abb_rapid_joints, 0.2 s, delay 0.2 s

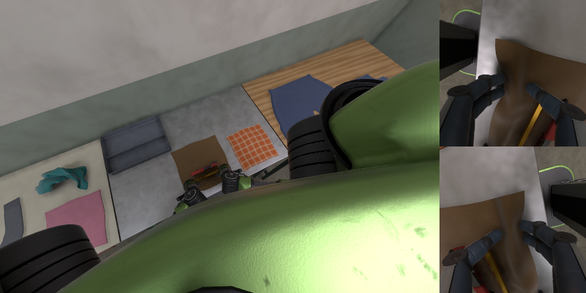R joints -60 -38 124 -39 -74 -103, 219 -114 16, 1 0 -100, -99 16 -1, 27, tips 0 -24 145, 12 18 146, -12 21 146. L joints -69 -31 120 -40 -83 -97, 216 64 16, 1 0 -100, 98 18 1, 31, tips 0 29 146, 12 -19 146, -12 -19 146. Torso joints 680. Base. Head -24 67. Camera 83 -23 861, 35 -16 -92, -40 -91 0
T_ROB_R: MoveAbsJ [-60.3,-38.0,123.6,-39.4,-73.6,-102.8], vmax, fine, tool0;
T_ROB_R: g_MoveTo 26.8;
T_ROB_R: Set_thumb [0.0,-24.2,145.1];
T_ROB_R: Set_index [11.5,18.0,146.1];
T_ROB_R: Set_middle [-11.5,21.4,146.1];
T_ROB_L: MoveAbsJ [-69.2,-30.9,120.3,-40.0,-82.7,-97.5], vmax, fine, tool0;
T_ROB_L: g_MoveTo 30.7;
T_ROB_L: Set_thumb [0.0,28.8,145.6];
T_ROB_L: Set_index [11.5,-19.4,146.2];
T_ROB_L: Set_middle [-11.5,-18.6,146.2];
Set_torso [679.7];
Set_base [0.0,0.0,0.0];
Set_head [-23.8,67.4];

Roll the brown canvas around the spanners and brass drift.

T_ROB_R: MoveAbsJ [-59.8,-38.0,123.2,-38.9,-73.3,-103.2], vmax, fine, tool0;
T_ROB_R: g_MoveTo 17.0;
T_ROB_R: Set_thumb [0.0,-19.3,145.3];
T_ROB_R: Set_index [11.5,12.1,146.7];
T_ROB_R: Set_middle [-11.5,15.4,146.6];
T_ROB_L: MoveAbsJ [-68.8,-30.9,119.8,-39.5,-82.3,-97.7], vmax, fine, tool0;
T_ROB_L: g_MoveTo 24.5;
T_ROB_L: Set_thumb [0.0,27.6,145.6];
T_ROB_L: Set_index [11.5,-13.4,146.2];
T_ROB_L: Set_middle [-11.5,-12.5,146.2];
Set_base [-0.1,-0.1,0.0];
Set_head [-23.7,67.2];
